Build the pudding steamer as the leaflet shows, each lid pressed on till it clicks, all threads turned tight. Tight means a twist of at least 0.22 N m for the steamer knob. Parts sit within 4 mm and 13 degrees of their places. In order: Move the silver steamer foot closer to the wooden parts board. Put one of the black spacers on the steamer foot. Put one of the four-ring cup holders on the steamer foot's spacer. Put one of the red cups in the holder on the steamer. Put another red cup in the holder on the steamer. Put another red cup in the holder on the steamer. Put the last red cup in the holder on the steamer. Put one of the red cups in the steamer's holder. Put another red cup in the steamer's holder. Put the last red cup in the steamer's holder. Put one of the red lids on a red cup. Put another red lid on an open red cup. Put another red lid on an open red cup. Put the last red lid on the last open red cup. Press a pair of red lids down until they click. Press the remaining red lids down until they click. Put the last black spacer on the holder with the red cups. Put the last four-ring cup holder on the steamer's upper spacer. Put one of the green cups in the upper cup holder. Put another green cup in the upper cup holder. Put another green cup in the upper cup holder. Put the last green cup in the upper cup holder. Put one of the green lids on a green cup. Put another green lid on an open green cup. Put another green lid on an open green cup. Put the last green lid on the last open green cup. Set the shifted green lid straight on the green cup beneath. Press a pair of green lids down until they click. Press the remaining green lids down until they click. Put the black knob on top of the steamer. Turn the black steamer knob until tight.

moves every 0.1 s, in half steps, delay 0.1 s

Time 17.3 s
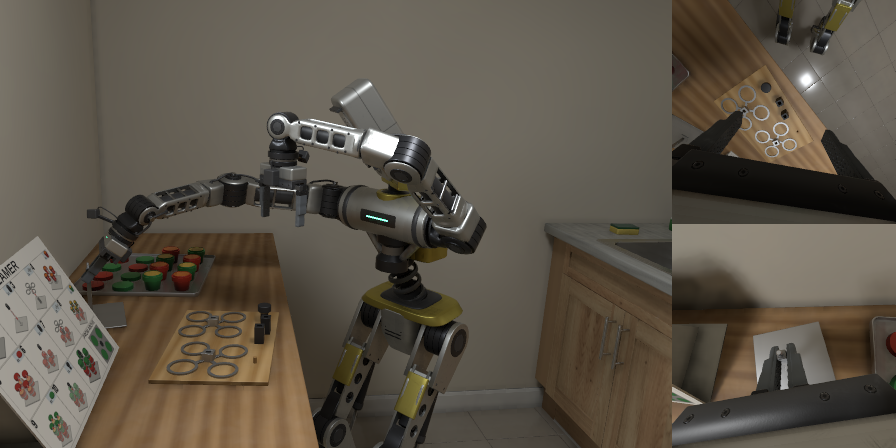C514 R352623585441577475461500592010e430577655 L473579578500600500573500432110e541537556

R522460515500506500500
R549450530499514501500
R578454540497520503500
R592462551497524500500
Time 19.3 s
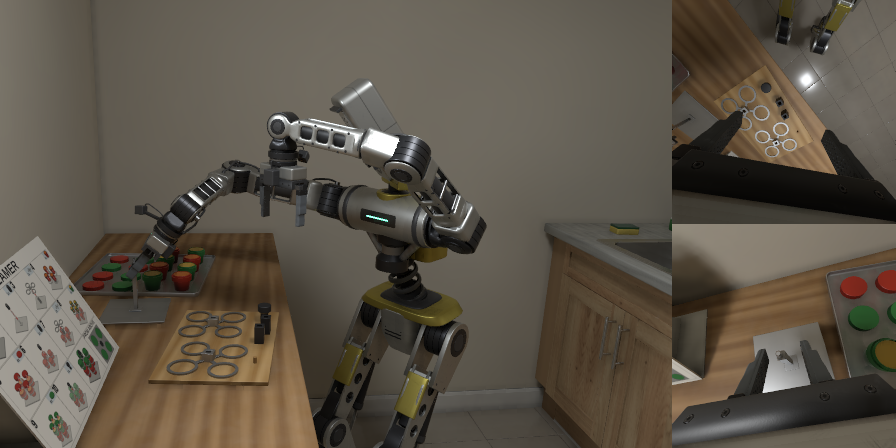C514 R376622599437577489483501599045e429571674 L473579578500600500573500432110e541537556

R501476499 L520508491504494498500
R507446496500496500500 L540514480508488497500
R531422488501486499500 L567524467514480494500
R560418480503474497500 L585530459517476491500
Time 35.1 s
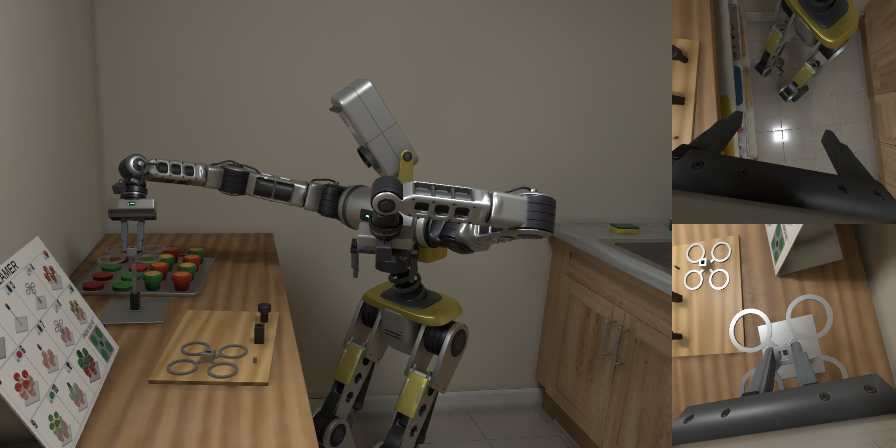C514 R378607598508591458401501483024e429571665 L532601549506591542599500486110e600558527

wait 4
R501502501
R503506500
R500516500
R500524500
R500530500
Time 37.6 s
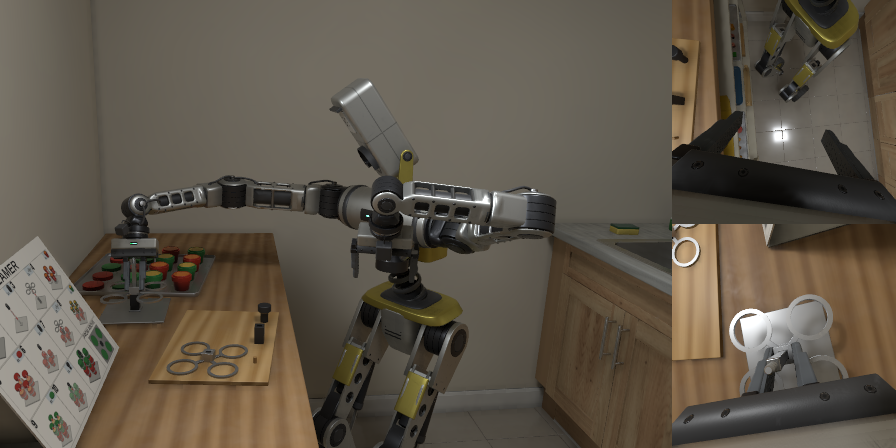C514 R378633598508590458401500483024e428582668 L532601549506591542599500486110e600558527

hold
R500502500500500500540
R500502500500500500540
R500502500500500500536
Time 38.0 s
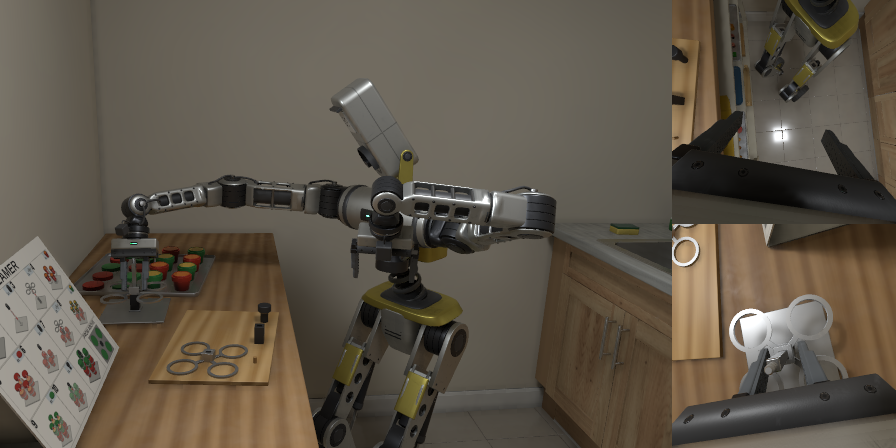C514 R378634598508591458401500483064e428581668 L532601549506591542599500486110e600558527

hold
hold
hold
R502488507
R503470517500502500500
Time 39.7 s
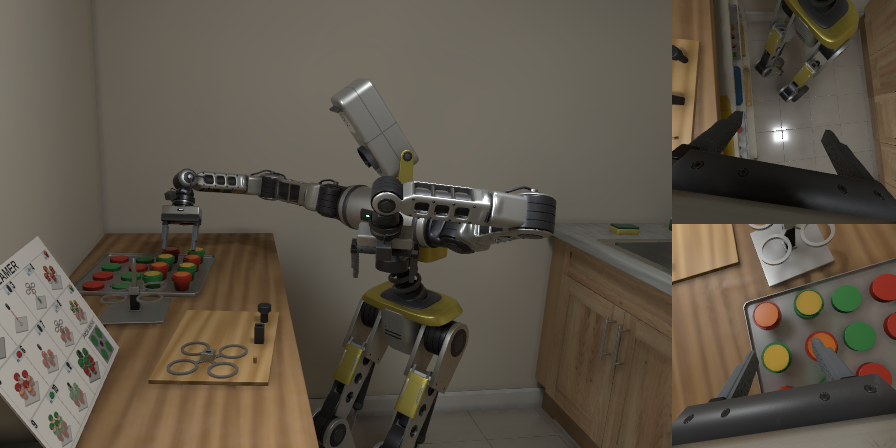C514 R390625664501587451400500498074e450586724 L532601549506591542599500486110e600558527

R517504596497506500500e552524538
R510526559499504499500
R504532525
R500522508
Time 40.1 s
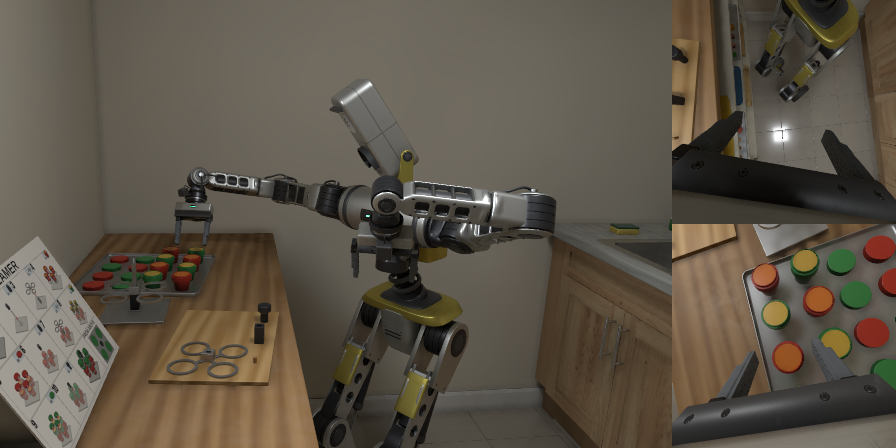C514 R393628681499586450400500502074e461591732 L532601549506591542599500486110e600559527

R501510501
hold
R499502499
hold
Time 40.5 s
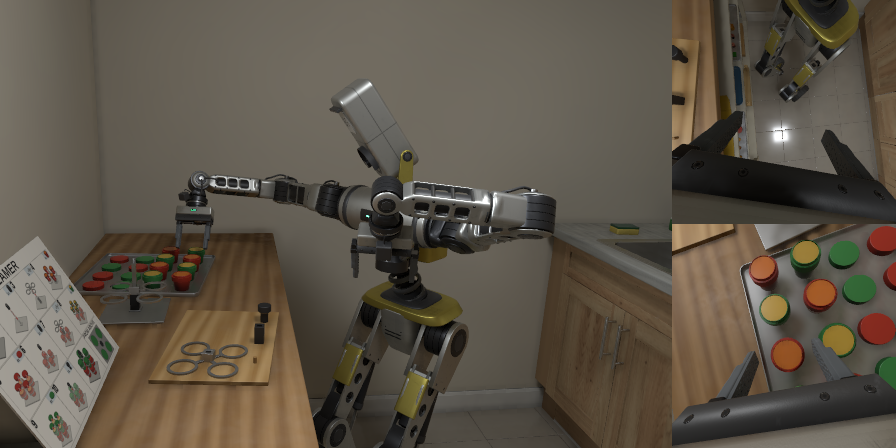C514 R394630681499587450400500502074e462591733 L532601549506591542599500486110e600559527

hold
hold
R500520503
R500540503
R500546503
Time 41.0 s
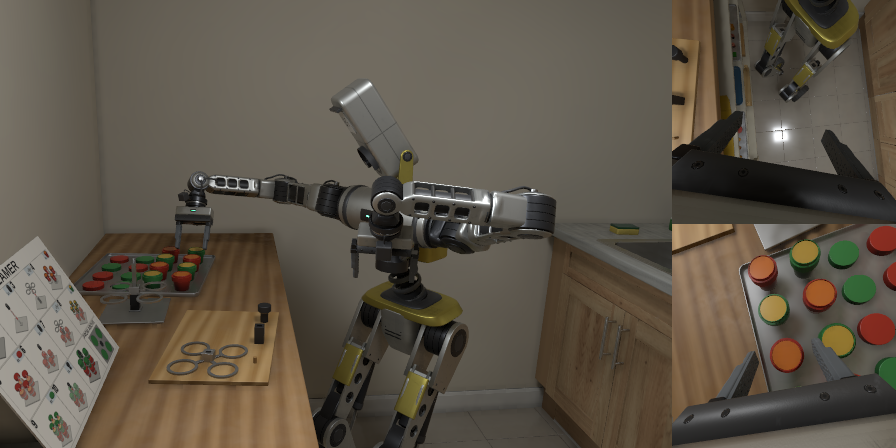C514 R393631681499587450400500502074e462591732 L532601549506591542599500486110e600559527

R499540501
R499524501
R500508500
hold
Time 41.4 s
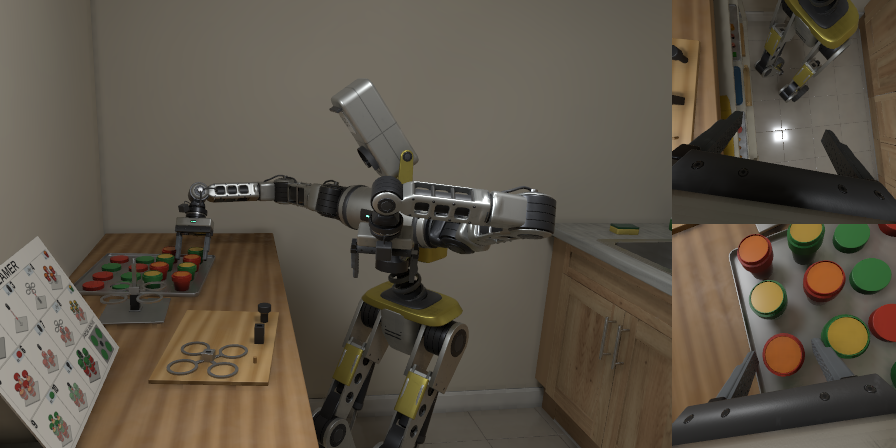C514 R393639682499587450400500502074e462591733 L532601549506591542599500486110e600559527

hold
R500500500500502500478
hold
hold
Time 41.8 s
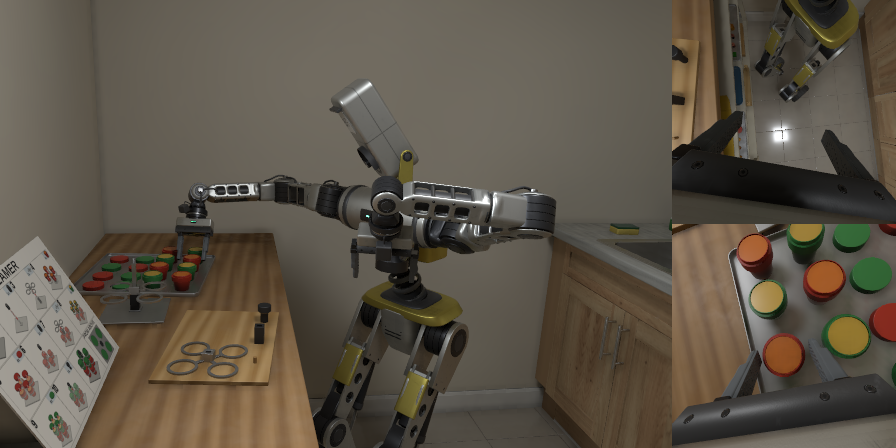C514 R393639682499587450400500502055e462591733 L532601549506591542599500486110e600559527

hold
R500496500
R499476499
R498450496e497504497
R494424480
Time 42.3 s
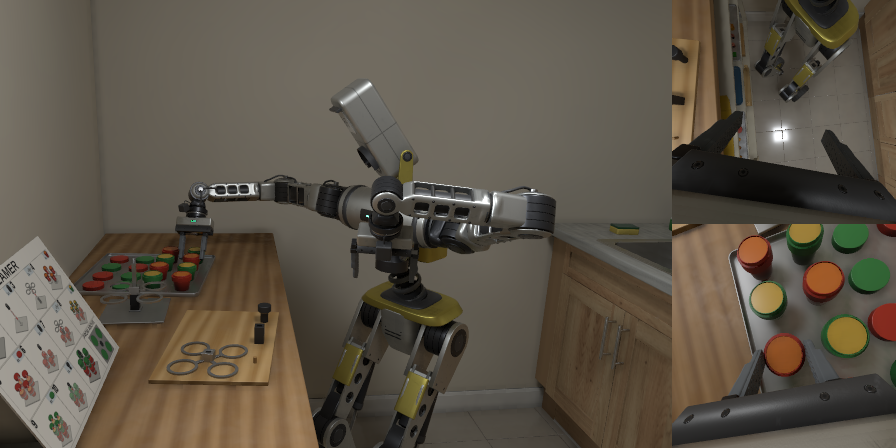C514 R393638682499587450400500503054e462591733 L532601549506591542599500486110e600559527

R485410461
R474424431
R468448409500502500500
R461474395500504500500
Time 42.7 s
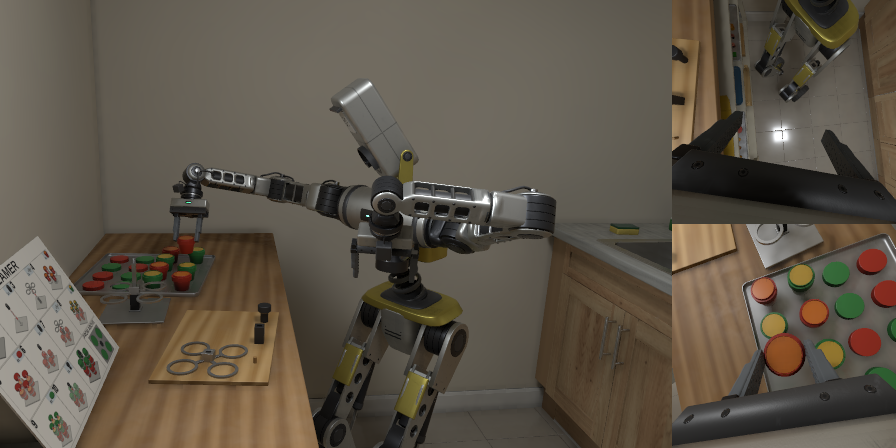C514 R389620671499587450400500503054e453587726 L532601549506591542599500486110e600558527

R460490391
R460498391500502500500
R460498391500504500500
R458498389
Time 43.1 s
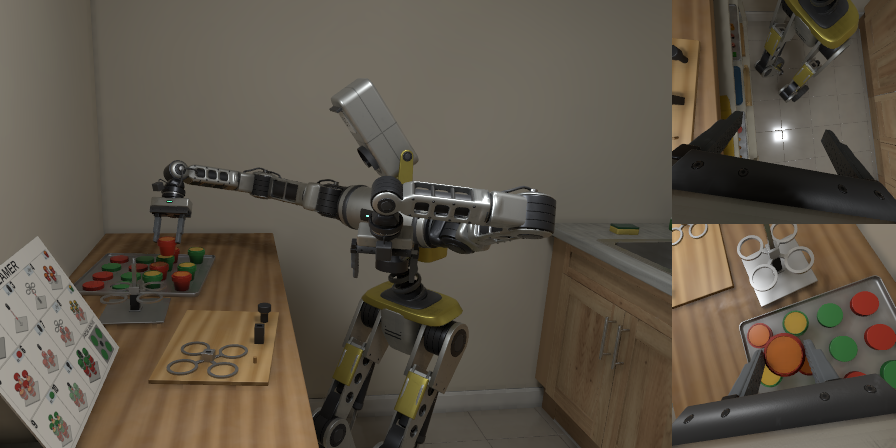C514 R382618651498587450400500504054e443584716 L532601549506591542599500486110e600558527

R458498389499504501500e453478412
R458498389e460476405
R460496391500504503500
R460498394
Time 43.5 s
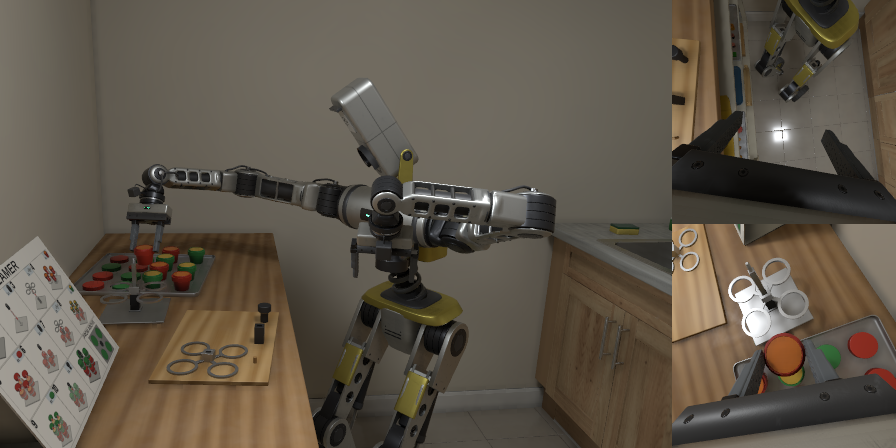C514 R373617628497586450400501507054e433579697 L532601549506591542599500486110e600558527

R463504402500504500500
R474520434
R486532468
R493526493
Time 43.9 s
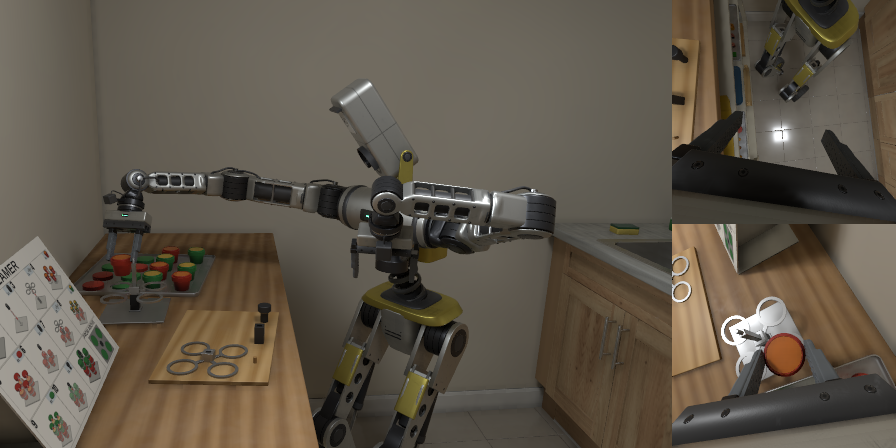C514 R366619608496587450400501509054e428578674 L532601549506591542599500486110e600559527

R497514500
hold
R501502501
hold
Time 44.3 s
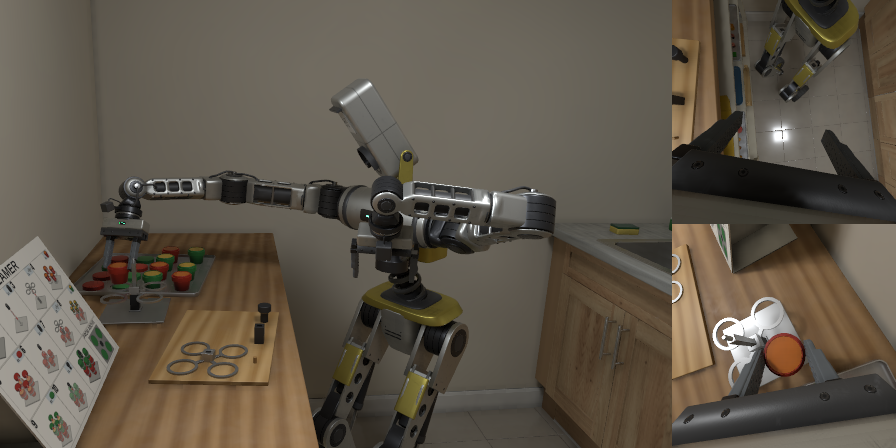C514 R365623607496587450400500509054e428580673 L532601549506591542599500486110e600559527

hold
hold
R500518500
R500536500
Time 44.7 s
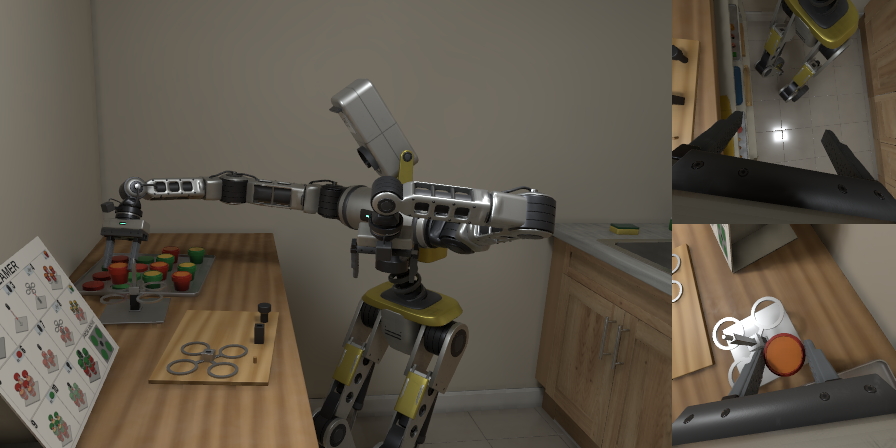C514 R365623607496587450400500509054e428580673 L532601549506591542599500486110e600559527

R500542500
R500536500
R501528501
R501520501
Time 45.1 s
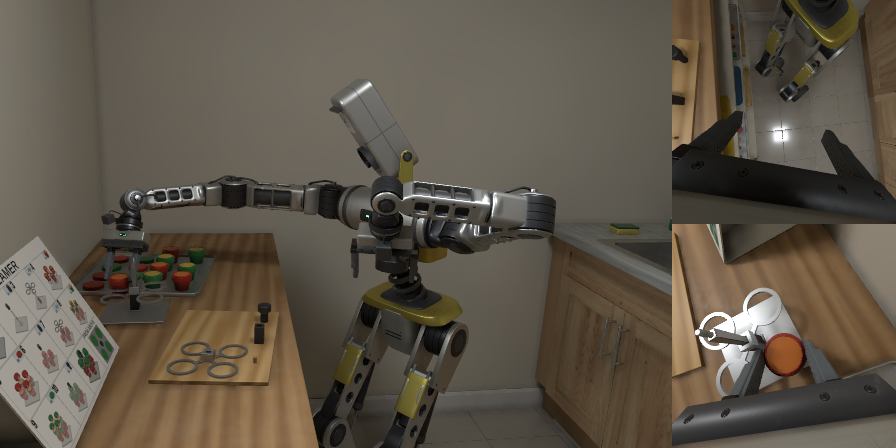C514 R365631607496587450400500509054e428583673 L532601549506591542599500486110e600559527

R500508500
hold
hold
hold
R500502500500500500520
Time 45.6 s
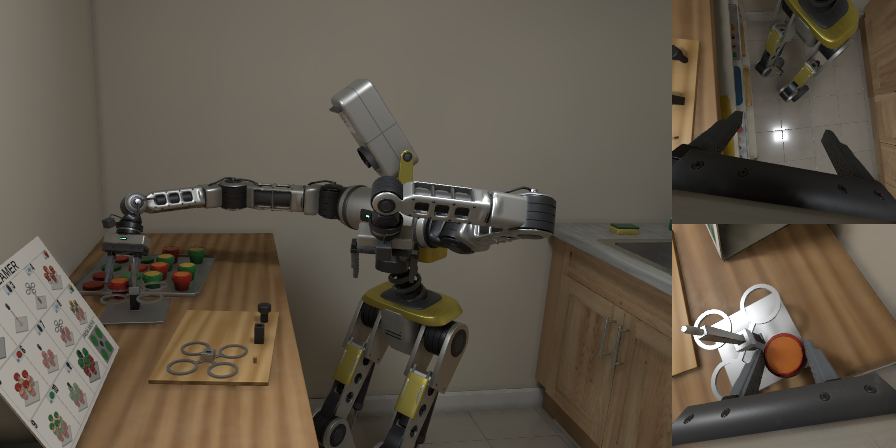C514 R365633607496587450400500509054e428584674 L532601549506591542599500486110e600559527

hold
R500500500
hold
R500496500
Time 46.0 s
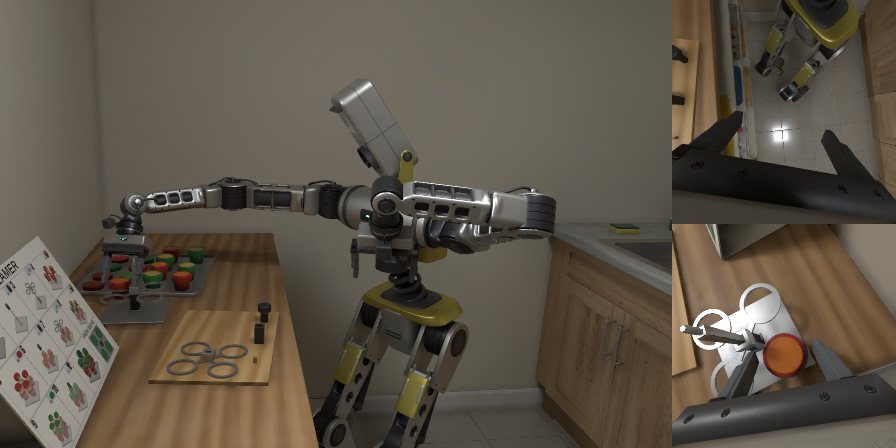C514 R365633607496587450400500509074e428584674 L532601549506591542599500486110e600559527

R501478501
R506458505501504501500
R523454528504516498500
R543462551507530496500
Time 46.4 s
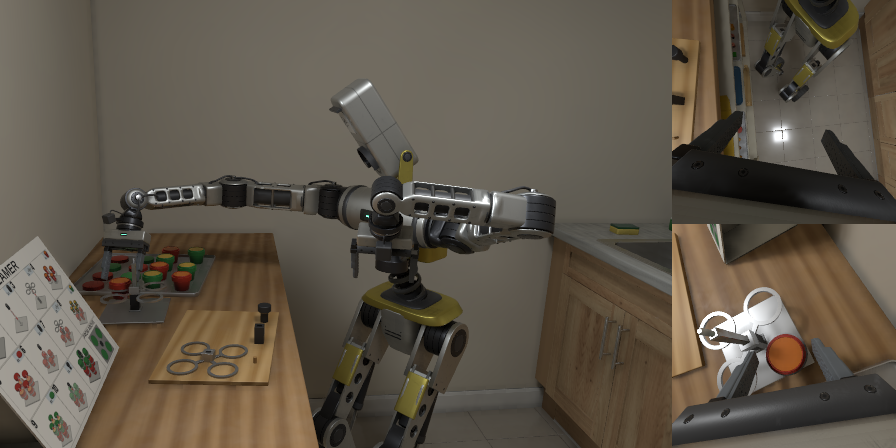C514 R365629607495587450401500510074e428582675 L532601549506591542599500486110e600559527

R557478570510540495500
R568494580510546495500
R573502585511548494500
R575504587513550493500
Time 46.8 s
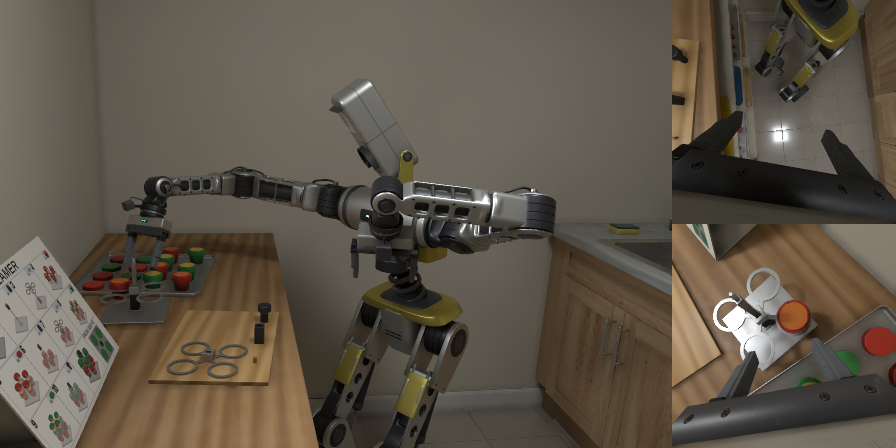C514 R377624620484590458407501537074e433580697 L532601549506591542599500486110e600559527

R573504583513548493500
R567506577511546494500
R548520557507532496500
R525534529506516497500
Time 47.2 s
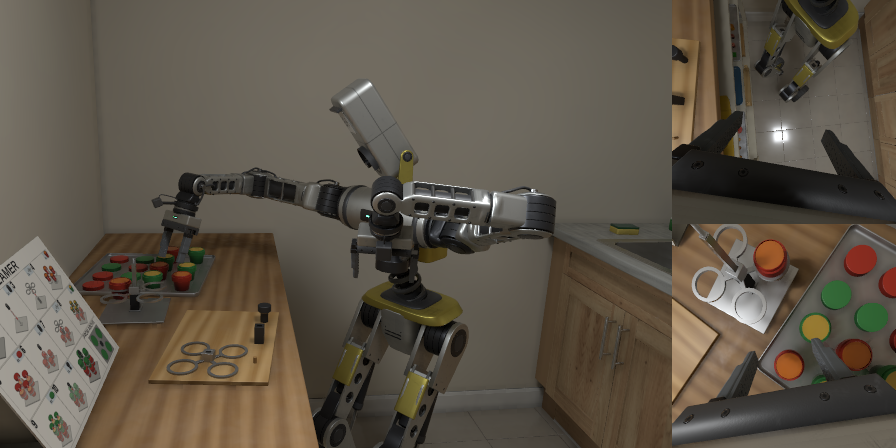C514 R393625639475593474428500569074e444584717 L532601549506591542599500486110e600559527

R509532511
R503518503
R500506500
hold
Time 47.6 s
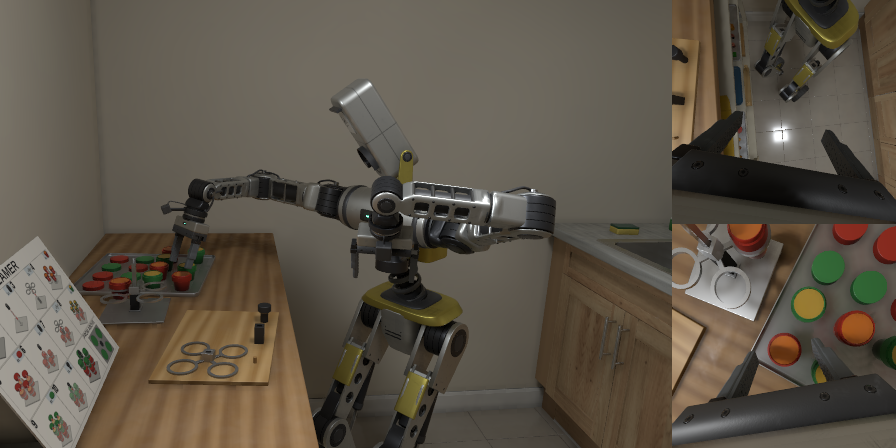C514 R395630642475594476431500572074e445585718 L532601549506591542599500486110e600559527

R499502499
hold
hold
R501520499500502500500
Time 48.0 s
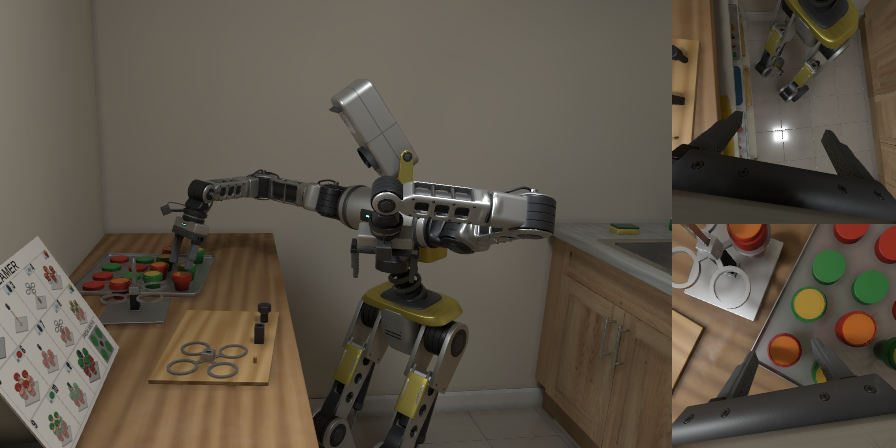C514 R395630642475594476430500572074e444585717 L532601549506591542599500486110e600559527

R503538497
R503546500
R501540501
R500524500
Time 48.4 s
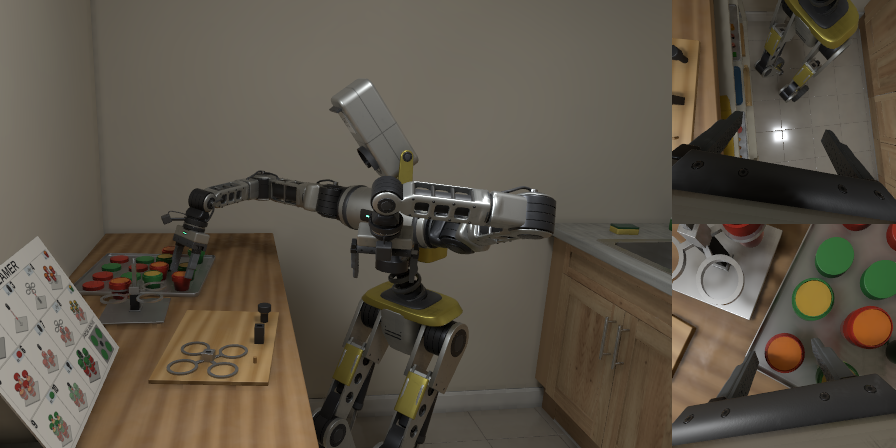C514 R395638641475594477431500572074e444585717 L532601549506591542599500486110e600559527

R500508500
hold
hold
R500500500500500500478
hold
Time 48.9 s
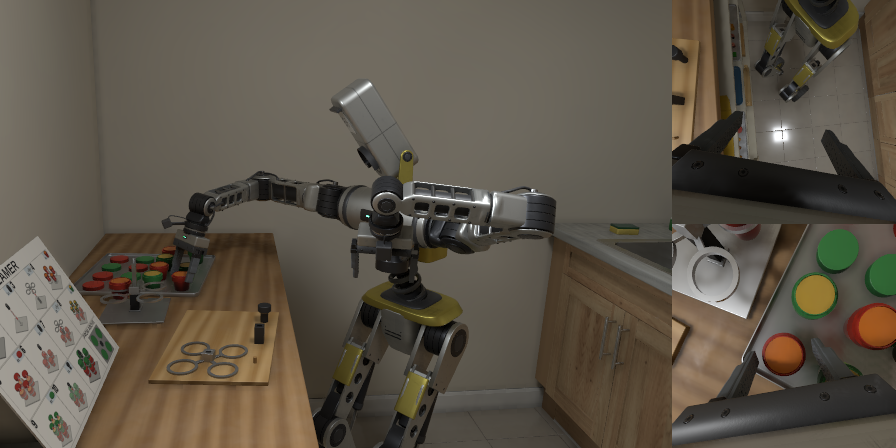C514 R396640641475594476431500572074e445586717 L532601549506591542599500486110e600559527

hold
hold
R500488500
R500466497500500500497
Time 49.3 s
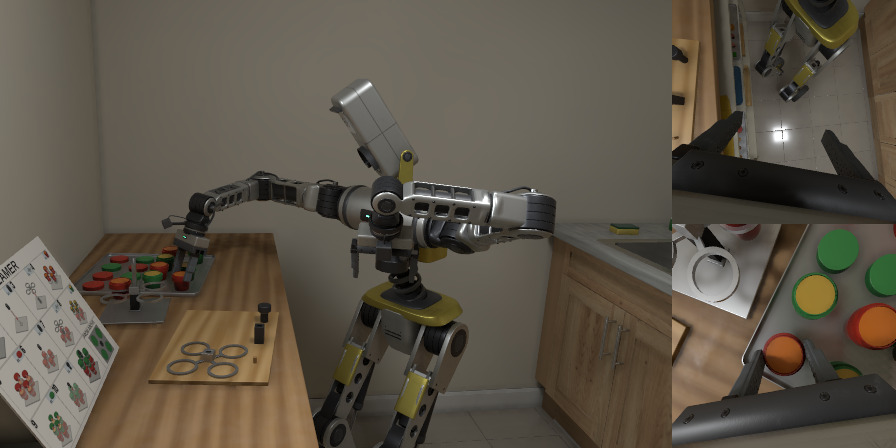C514 R396640641475594477431500572054e445586717 L532601549506591542599500486110e600559527

R498438487500502500500
R496414472500508500500
R493414449500518500500e470470453
R491434422500526500500e457458426
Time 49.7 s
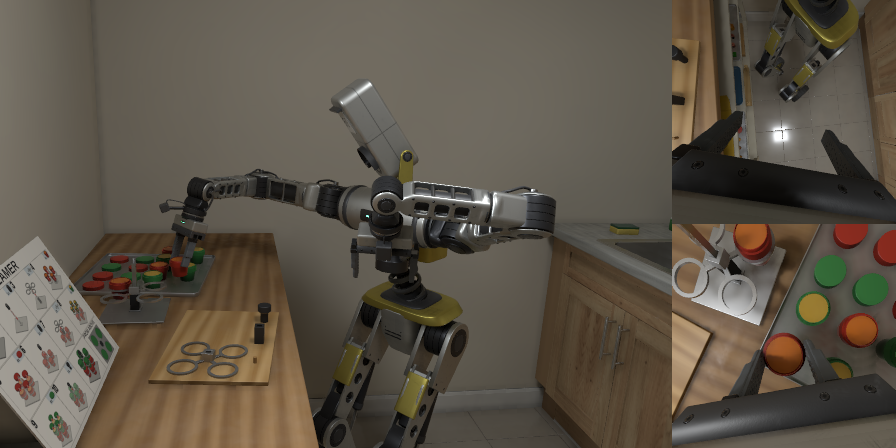C514 R395626637474594477434500575054e443584715 L532601549506591542599500486110e600559527

R488458401500532500500
R488480393500536500500
R488492390500536500500
R488498390500536500500
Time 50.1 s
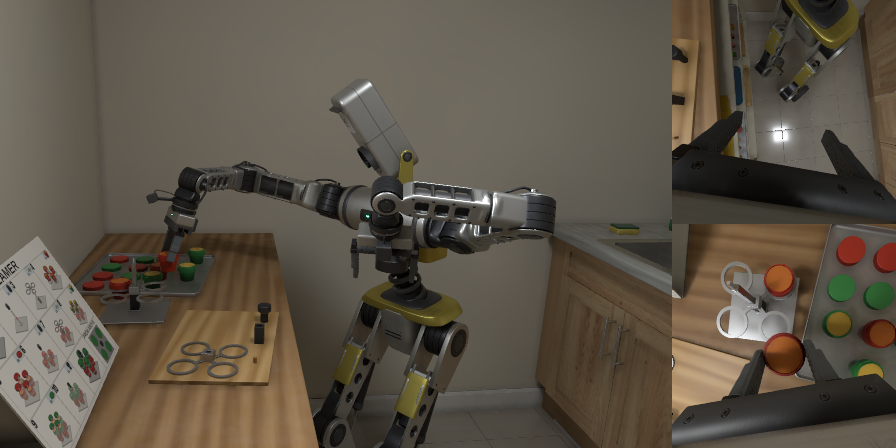C514 R392618617470594484454500589054e433575696 L532601549506591542599500486110e600559527

R487498391500536500500
R488500396500536500500
R490510417499528501500
R496528452499516501500
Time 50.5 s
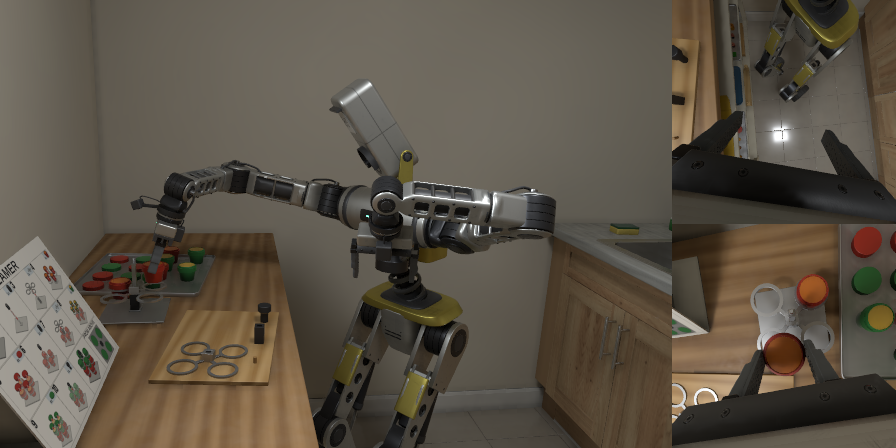C514 R390618594467594493478500598054e429571670 L532601549506591542599500486110e600559527

R497532483
R497520497
R500508500
R500504500
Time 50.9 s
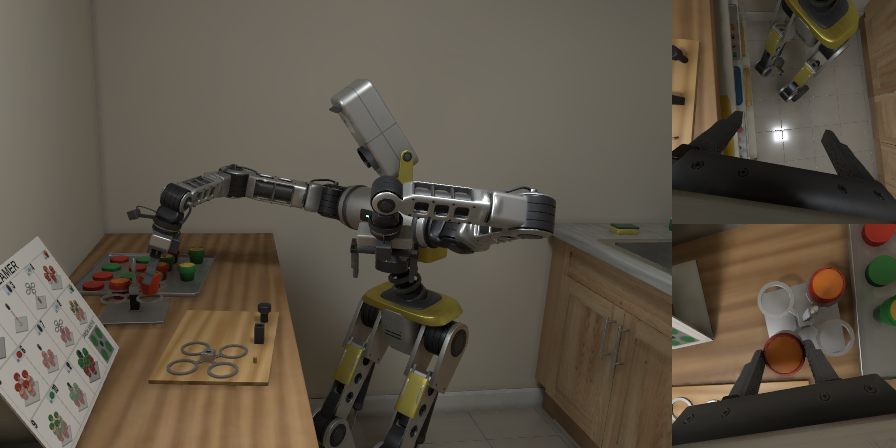C514 R389623590466594494483500598054e429573663 L532601549506591542599500486110e600559527

hold
hold
hold
R500516500e500496497
R497534500e498504496
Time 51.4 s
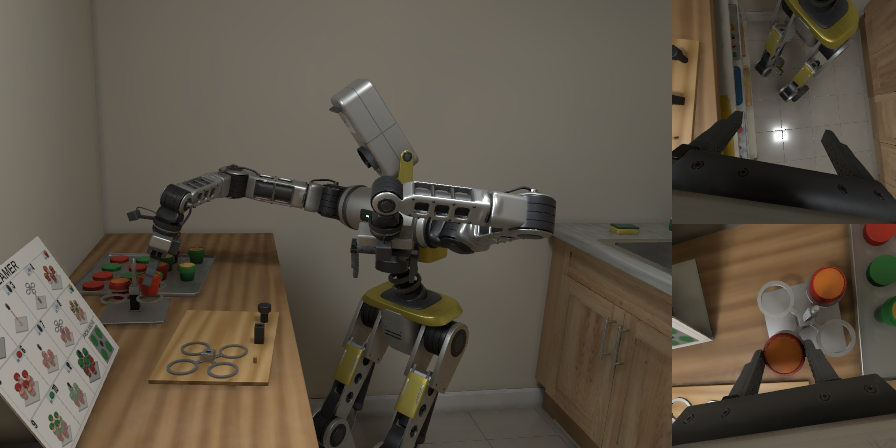C514 R389623590466594494483500598054e429573663 L532601549506591542599500486110e600559527

R497542500e497514497
R499538499
R500528500
R500518500
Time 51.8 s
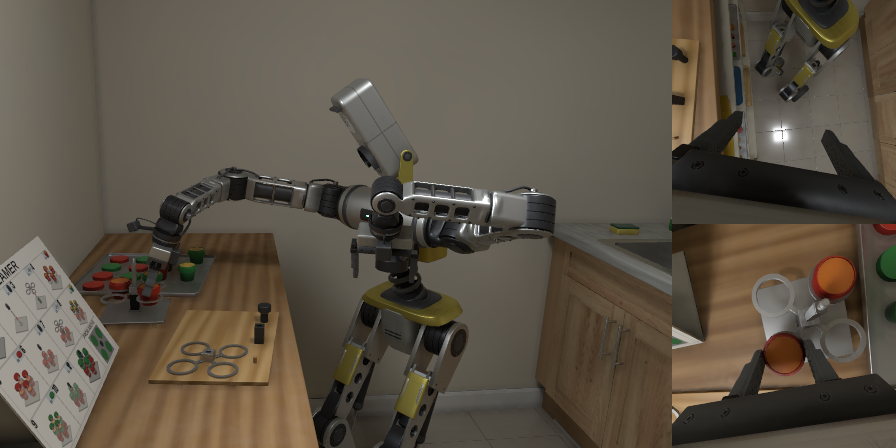C514 R389631590467594494483500598054e429575662 L532601549506591542599500486110e600558527

R501510501
hold
R500500500
hold
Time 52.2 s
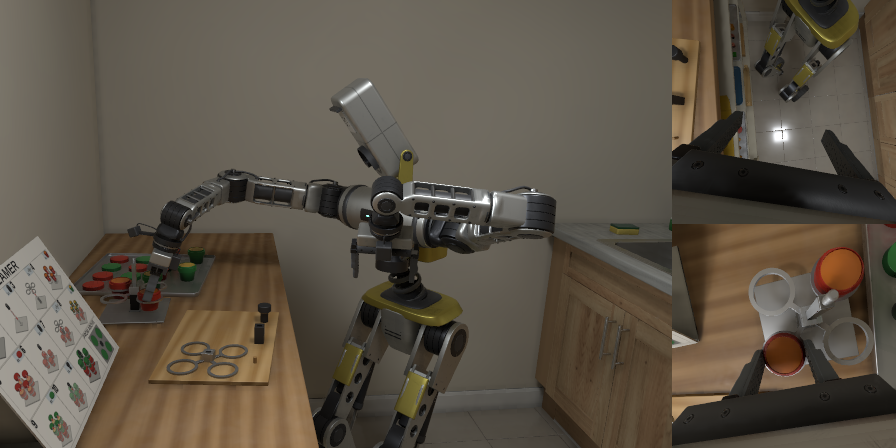C514 R389634590466594494482500598054e429576662 L532601549506591542599500486110e600558527

R500500500500500500520
hold
hold
hold
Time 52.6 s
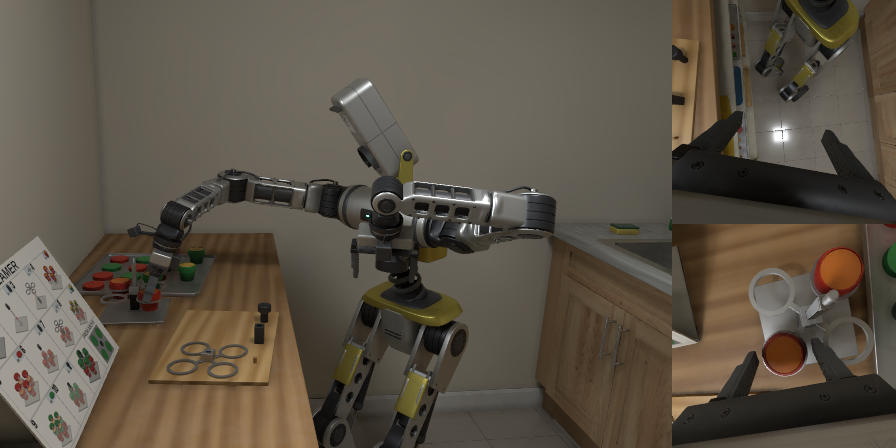C514 R389634590466594494482500598074e429576662 L532601549506591542599500486110e600558527

R499496501
R499472504
R496448516500498500500
R490450554500492500500
R485468595500486500500
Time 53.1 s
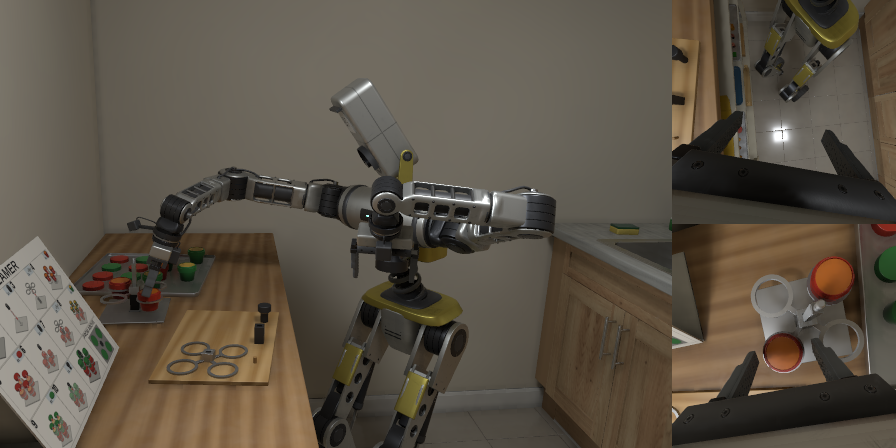C514 R389628591466594493482501598074e429574664 L532601549506591542599500486110e600558527

R480484621500482500500
R480494627500480500500
R478500628500480500500
R478502628500480500500
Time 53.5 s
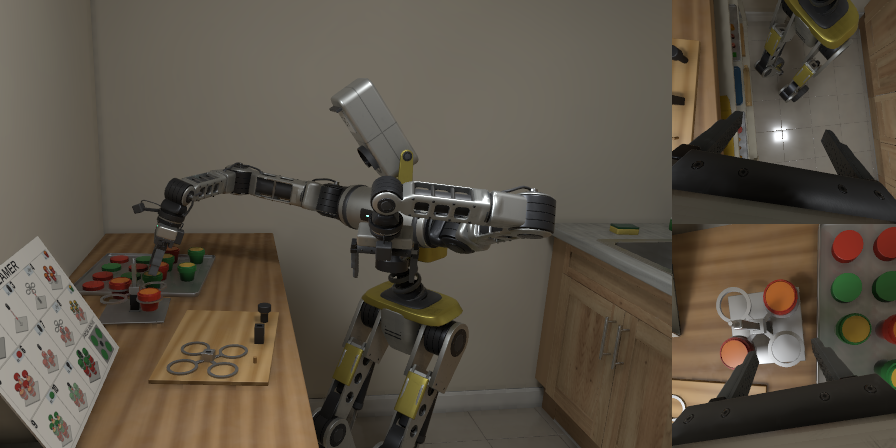C514 R385623615467594489470500595074e430575687 L532601549506591542599500486110e600558527

R478500628500480500500
R480500627501480499500
R480502627501482499500
R480502627500482500500
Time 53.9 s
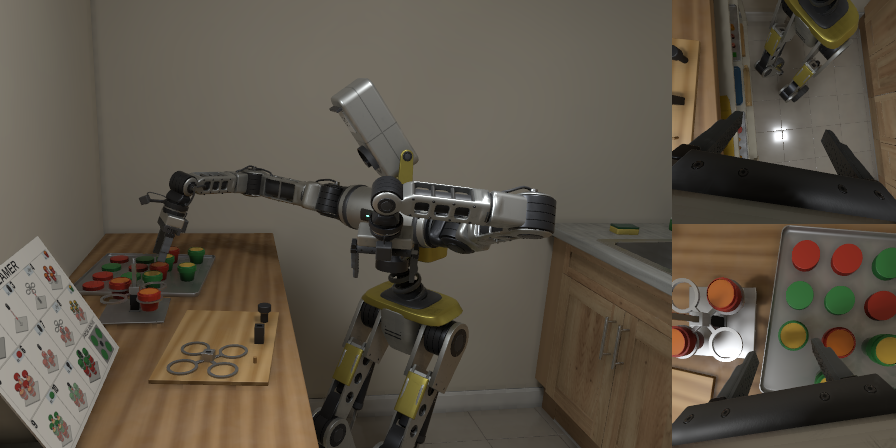C514 R380624642469594485456500590074e439581709 L532601549506591542599500486110e600558527

R478502628500480500500
R478500628500480500500
R478500628501480501500e538524536
R480500627501480501500e529524527
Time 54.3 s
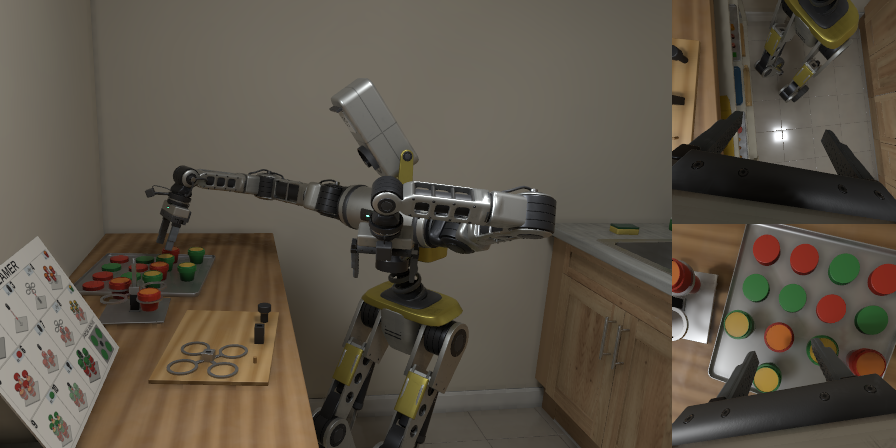C514 R376624669472594480444501583074e449586722 L532601549506591542599500486110e600558527

R480502624500480500500
R481506617500482500500
R487520584501486501500
R491534544
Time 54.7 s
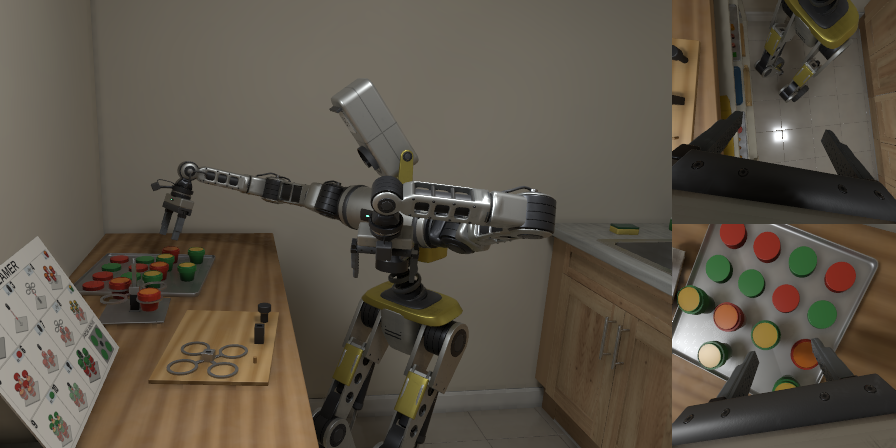C514 R372625698475594476432501574074e454590727 L532601549506591542599500486110e600558527

R496528516
R499516504
hold
R500502500
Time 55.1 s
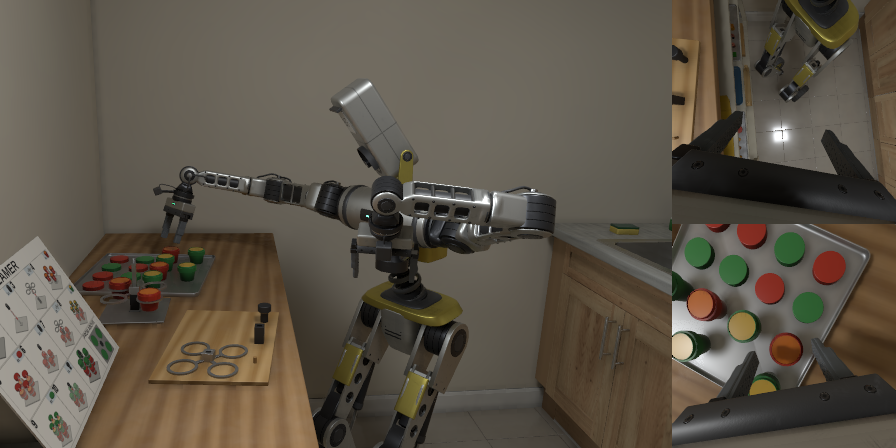C514 R371630702475594476431500572074e455590728 L532601549506591542599500486110e600558527

hold
hold
R500520500
R500540500
R500548500
